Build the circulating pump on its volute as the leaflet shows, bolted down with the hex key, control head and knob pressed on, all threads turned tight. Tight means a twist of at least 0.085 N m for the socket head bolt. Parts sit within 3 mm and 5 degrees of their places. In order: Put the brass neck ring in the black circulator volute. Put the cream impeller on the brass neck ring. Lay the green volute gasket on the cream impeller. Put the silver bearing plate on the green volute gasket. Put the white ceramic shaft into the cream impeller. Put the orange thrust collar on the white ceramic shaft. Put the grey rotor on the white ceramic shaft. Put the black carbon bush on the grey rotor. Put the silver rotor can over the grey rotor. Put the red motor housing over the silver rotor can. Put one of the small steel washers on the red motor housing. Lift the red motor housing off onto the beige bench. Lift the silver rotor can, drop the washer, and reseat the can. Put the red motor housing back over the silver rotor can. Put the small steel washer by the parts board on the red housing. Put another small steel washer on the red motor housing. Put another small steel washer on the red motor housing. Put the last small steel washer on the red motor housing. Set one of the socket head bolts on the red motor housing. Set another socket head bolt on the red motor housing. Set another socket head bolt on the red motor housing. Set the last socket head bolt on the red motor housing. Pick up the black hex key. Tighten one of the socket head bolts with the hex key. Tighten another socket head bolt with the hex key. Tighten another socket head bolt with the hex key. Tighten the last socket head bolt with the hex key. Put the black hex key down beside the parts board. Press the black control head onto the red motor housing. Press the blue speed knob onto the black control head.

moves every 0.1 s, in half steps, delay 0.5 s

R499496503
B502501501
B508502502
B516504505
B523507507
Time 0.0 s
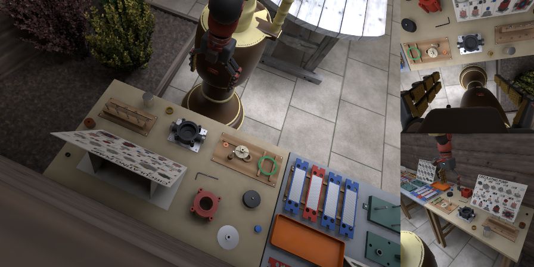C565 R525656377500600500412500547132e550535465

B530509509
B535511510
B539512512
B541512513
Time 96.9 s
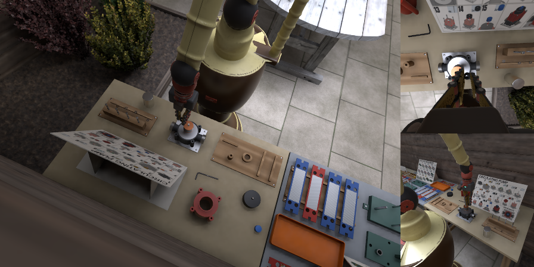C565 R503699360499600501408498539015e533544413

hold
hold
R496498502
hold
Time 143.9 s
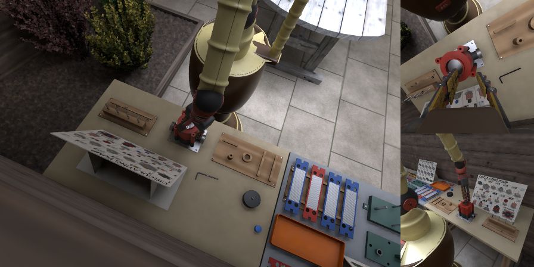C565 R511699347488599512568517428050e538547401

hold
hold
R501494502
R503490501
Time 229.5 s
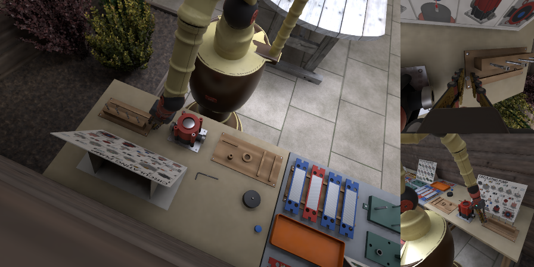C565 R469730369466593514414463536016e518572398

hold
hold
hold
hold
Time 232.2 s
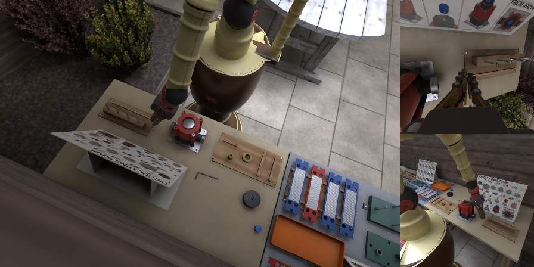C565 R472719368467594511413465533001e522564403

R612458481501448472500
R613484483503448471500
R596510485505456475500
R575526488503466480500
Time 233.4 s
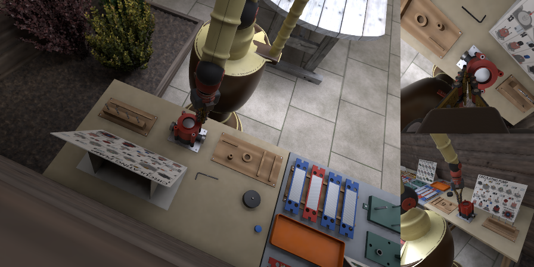C565 R519697360499600500407499463001e540540416

hold
R497498504
hold
hold
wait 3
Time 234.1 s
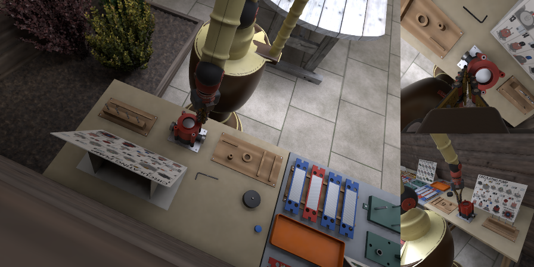C565 R519697360499600500407499462001e540541415

hold
R499498503
R499502503
R500506504
R500508504
R500508504
R499508503499500498500
R499508503
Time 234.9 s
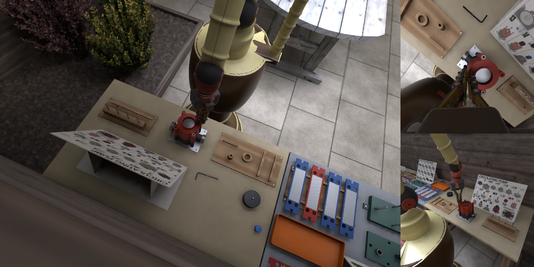C565 R519698360499600500407499462001e540541415

R499506503
R499498503
hold
R499498503
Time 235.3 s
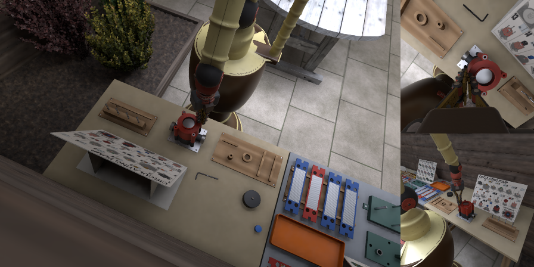C565 R519700361500600500407500462001e539542414

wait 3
R499496503
R499496503500500500510
R499496503500500500505
hold
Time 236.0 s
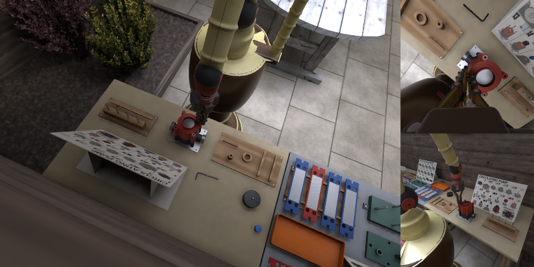C565 R519700361500600500407500462001e538542413

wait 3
R499498503
hold
hold
R502494504
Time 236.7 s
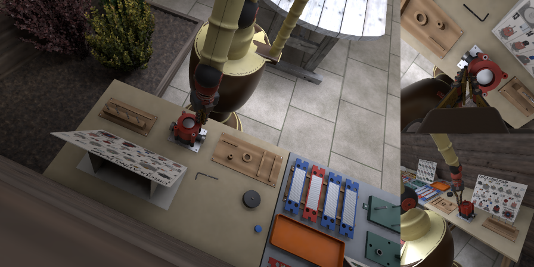C565 R519700361500600500407500462007e539542413

R505492504
R507492505
R508494507
R508492507
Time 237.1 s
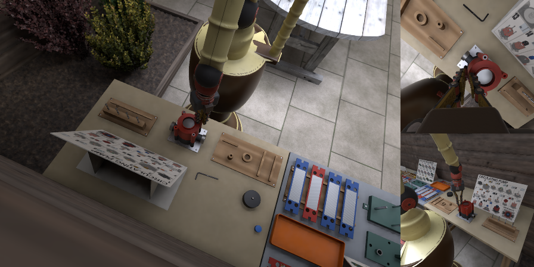C565 R519700361500600500407500462011e539542413

R505488504500500500515
R499484503
R496484502
hold
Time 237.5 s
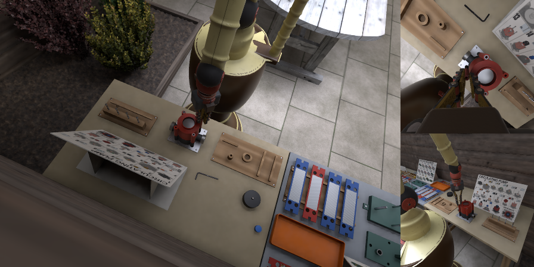C565 R521699361500600500407500462011e539541414

hold
hold
hold
hold
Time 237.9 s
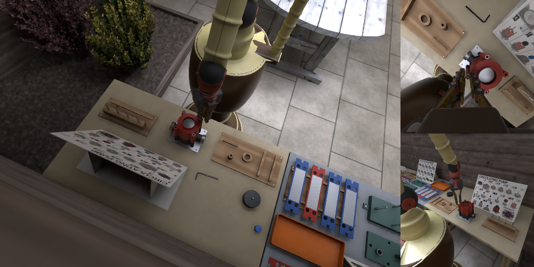C565 R521697361500600500407500462011e540540416

hold
hold
hold
hold
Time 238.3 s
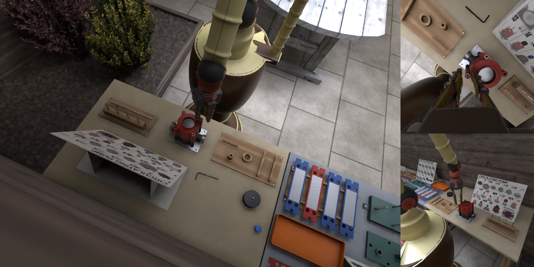C565 R521697361500600500407500462026e540540416

hold
R495484503500504500500
R488472507500512500500
R468468512500532500500
R450472517500552500524
R436478520500568500500
R428482522500578500500
R426486523500582500500
R426490523500582500500
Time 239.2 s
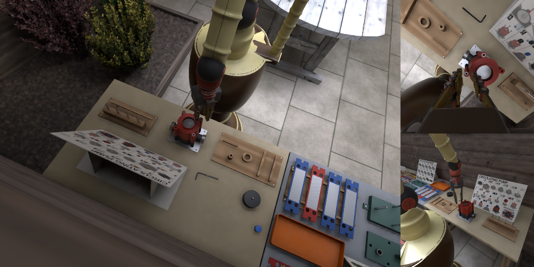C565 R520693362500600500405500468026e541539419

R427492525501580502500
R427494525503580501500
R427496525503582501500
R426498523501582502500
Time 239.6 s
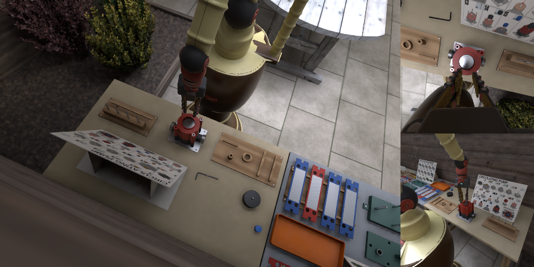C565 R506689366501600499402501518026e538538422

R426500523501580502500
R426500523501580502500
R427502525501582502500
R426502523501582502500
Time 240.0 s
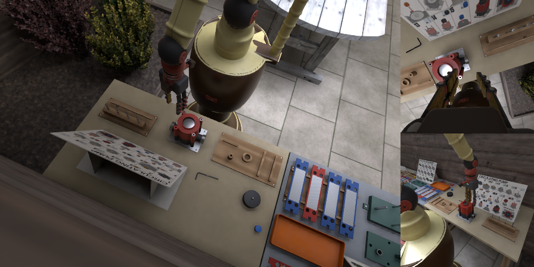C565 R491688370501600500428501569050e533538423

R428504522501580502500
R428506522501580502500
R428510522501580502500
R429512524501580502500
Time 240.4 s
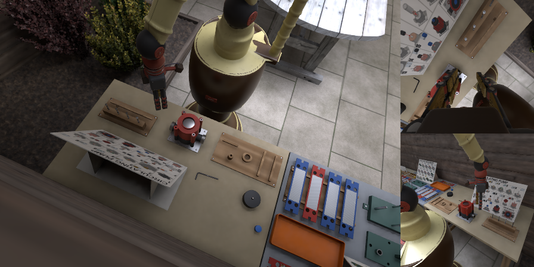C565 R476689375501600500478501598050e526540422

R429514524501582502500
R428516522501582502500
R430520521501580502500
R430524521501580502500
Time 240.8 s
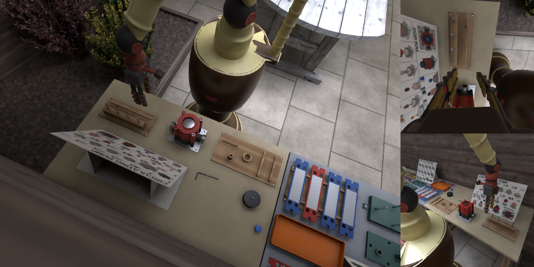C565 R461690379501600500536500593050e518542421

R430528521501580502500
R430534521501580502500
R430548521501580502500
R434560521501578502500
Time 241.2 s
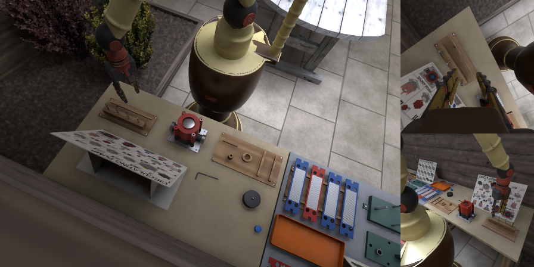C565 R445694384501600500582499558050e507547420

R448570516502562504500
R464570512500544504500
R483556507499524503500
R495534503
